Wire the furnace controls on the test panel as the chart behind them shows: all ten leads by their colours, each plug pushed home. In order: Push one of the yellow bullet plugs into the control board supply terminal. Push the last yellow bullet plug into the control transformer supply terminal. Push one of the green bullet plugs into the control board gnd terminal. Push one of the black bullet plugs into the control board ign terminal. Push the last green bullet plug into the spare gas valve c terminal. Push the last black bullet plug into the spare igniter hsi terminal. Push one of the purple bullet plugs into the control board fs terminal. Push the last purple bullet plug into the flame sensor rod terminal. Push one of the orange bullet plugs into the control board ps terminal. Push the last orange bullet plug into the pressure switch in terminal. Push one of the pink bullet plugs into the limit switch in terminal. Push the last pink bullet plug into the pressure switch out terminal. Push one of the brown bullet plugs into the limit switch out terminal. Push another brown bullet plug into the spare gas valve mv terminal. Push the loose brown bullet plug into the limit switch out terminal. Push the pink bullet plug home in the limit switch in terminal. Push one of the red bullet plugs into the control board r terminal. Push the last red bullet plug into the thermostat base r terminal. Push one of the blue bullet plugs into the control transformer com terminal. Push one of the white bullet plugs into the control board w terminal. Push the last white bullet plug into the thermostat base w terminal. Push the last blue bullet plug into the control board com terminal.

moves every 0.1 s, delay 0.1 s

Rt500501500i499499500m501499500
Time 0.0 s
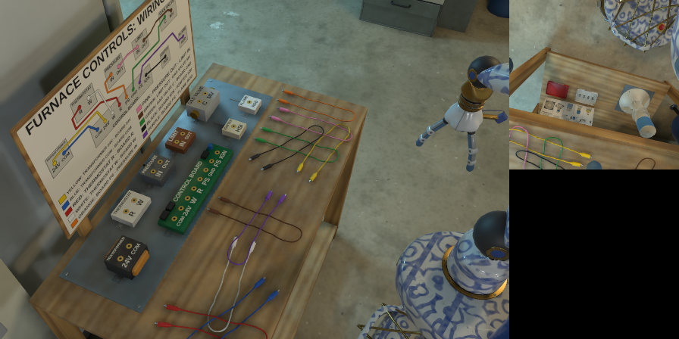C550 R634746477500600501440500420142t500418647i571541647m429541647e661659404

Rt500503500i494497501m506497501
Rt500522506i478487506m522487506
Rt500533507i478487505m522487505
Rt500533506i478487504m522487504
Rt500537499i478487501m522487501
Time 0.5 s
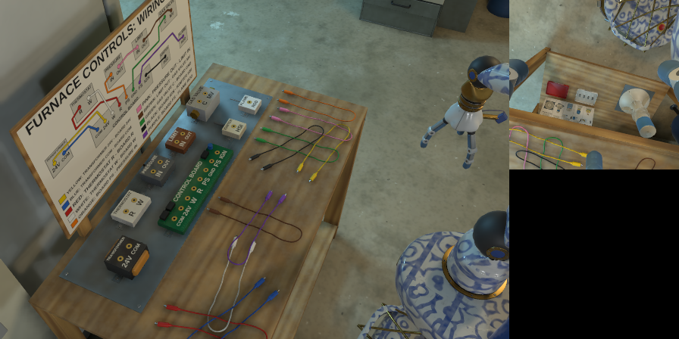C550 R634746477500600501440500420112t500436652i555532651m445532651e661659404

Rt500539492i478487499m522487499
Rt500539487i478488497m522487497
Rt500536481i478488495m522488495
Rt500532475i483491495m517491495
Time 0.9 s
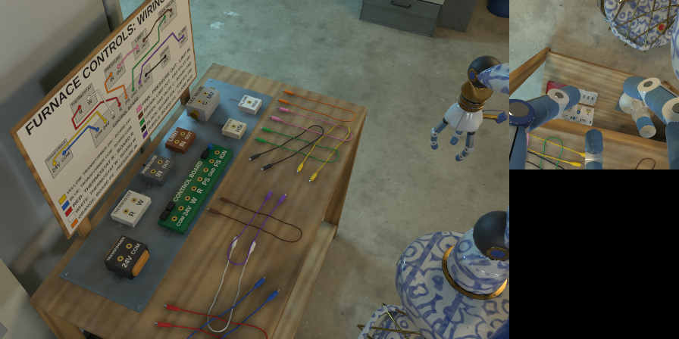C550 R634746477500600501440500420041t500483647i530517651m470517651e661659404

Rt500527474
Rt500521477
Rt500516481
Rt500509485
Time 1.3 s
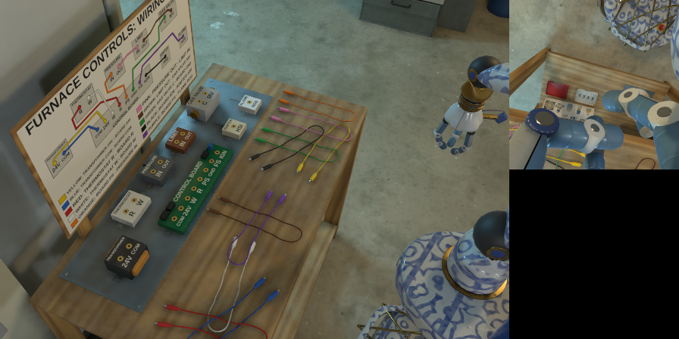C550 R634746477500600501440500420019t500520618i514508647m486508647e661659404

Rt500504490 B502499501
Rt500500494 B509497505
Rt500499496 B518494511
Rt500499497 B526490516
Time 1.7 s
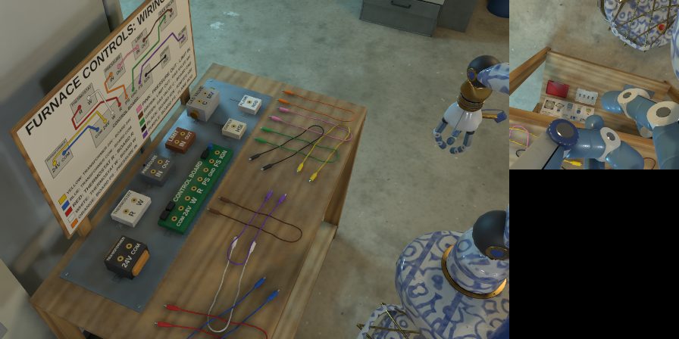C550 R633746478500600501441500419024t500529603i513508647m487508647e660659405

B533487520
Rt500500499 B539486524
B543485527
B546483529
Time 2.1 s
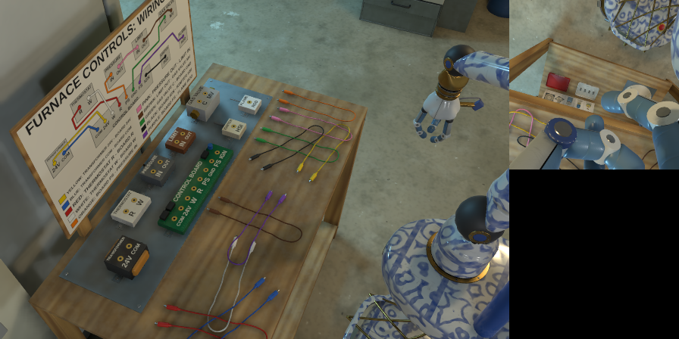C550 R620746489500600501446500416024t500528600i513508647m487508647e652659418

Rt500500501 B548483530
B548483529
Rt500500502 B545484527
B540485525
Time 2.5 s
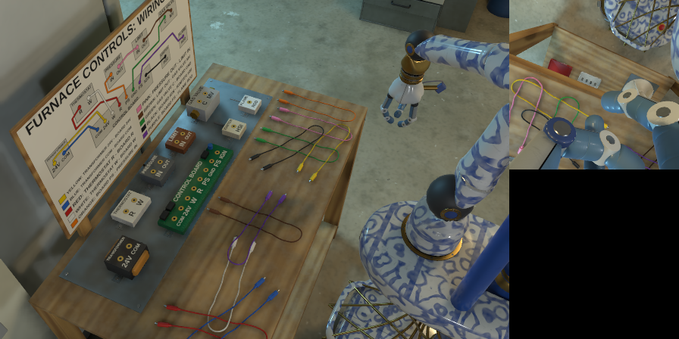C550 R600746504500600501453500412024t500528600i513508646m487508647e637659435

Rt500501502 B534487521
B528490517
B520493512
B511496506
